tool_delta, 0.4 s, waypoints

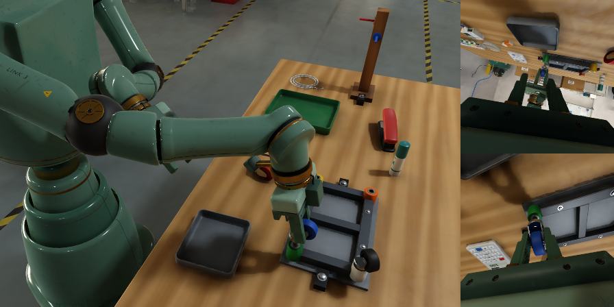R 138 550 464, 23 97 -11, 43 0 90, 25. L -98 484 584, 67 51 -53, 60 5 80, 35. Camera 638, 1 62 78, 100 -1 0

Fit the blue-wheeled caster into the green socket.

R503500512500500500475 L500500500500500500500
